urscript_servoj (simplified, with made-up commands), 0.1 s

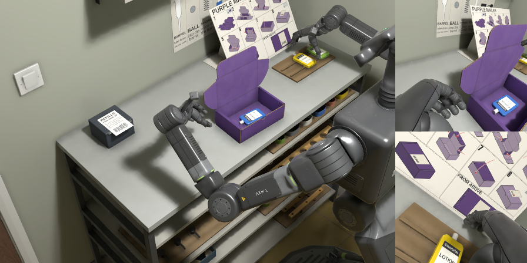R joints 51 54 -33 81 55 -70 13, 577 -427 969, 0 0 -100, 100 -2 0, 96, tips 15 -21 118, 22 114 119, 4 115 121, -12 116 116, -27 110 98. L joints 42 31 -5 87 82 -92 11, 503 206 1036, -31 -64 -71, -90 43 0, 45, tips 15 -17 124, 21 -77 125, 4 -77 125, -12 -78 122, -28 -79 109. Torso joints 326. Base. Camera -442 1069 2177, 55 -48 -68, -68 -73 -3
right: servoj([0.8848, 0.9405, -0.5824, 1.4123, 0.9632, -1.2239, 0.2226])
right: rq_move(0)
right: set_thumb([0.015, -0.021, 0.118])
right: set_index([0.022, 0.114, 0.119])
right: set_middle([0.004, 0.115, 0.121])
right: set_ring([-0.012, 0.116, 0.116])
right: set_little([-0.027, 0.110, 0.098])
left: servoj([0.7244, 0.5381, -0.0875, 1.5158, 1.4253, -1.6131, 0.1925])
left: rq_move(136)
left: set_thumb([0.015, -0.017, 0.124])
left: set_index([0.021, -0.077, 0.125])
left: set_middle([0.004, -0.077, 0.125])
left: set_ring([-0.012, -0.078, 0.122])
left: set_little([-0.028, -0.079, 0.109])
set_torso([0.326])
set_base([0.000, 0.000, 0.0000])

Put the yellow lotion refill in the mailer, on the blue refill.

right: servoj([0.8722, 0.9358, -0.5845, 1.4059, 0.9578, -1.2067, 0.2206])
right: set_thumb([0.015, -0.020, 0.118])
right: set_little([-0.028, 0.113, 0.096])
left: set_ring([-0.012, -0.077, 0.122])
set_base([0.000, 0.000, 0.0001])
